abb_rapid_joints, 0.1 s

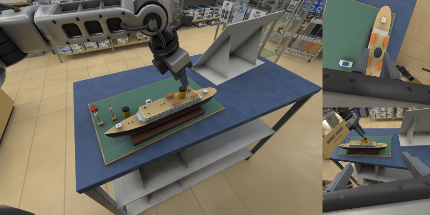R joints -2 58 51 122 -62 88 -29, 339 -323 331, 55 74 -40, 82 -57 8, 110. L joints 95 34 -87 103 -96 70 25, 494 43 185, 32 -33 -89, -72 -70 0, 31. Torso joints 392. Base. Head 13 46. Camera 118 18 446, 68 16 -72, 22 -97 0
T_ROB_R: MoveAbsJ [-1.7,57.7,51.3,121.5,-62.3,87.8,-28.6], vmax, fine, tool0;
T_ROB_R: g_MoveTo 110.0;
T_ROB_L: MoveAbsJ [94.6,33.9,-87.2,102.7,-96.1,69.7,24.7], vmax, fine, tool0;
T_ROB_L: g_MoveTo 30.8;
Set_torso [391.5];
Set_base [0.0,0.0,0.0];
Set_head [13.0,46.1];

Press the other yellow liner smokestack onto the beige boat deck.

T_ROB_R: MoveAbsJ [-1.7,57.6,51.3,121.5,-62.3,87.8,-28.6], vmax, fine, tool0;
T_ROB_L: MoveAbsJ [96.1,37.3,-87.4,107.0,-98.7,72.1,34.9], vmax, fine, tool0;
T_ROB_L: g_MoveTo 43.8;
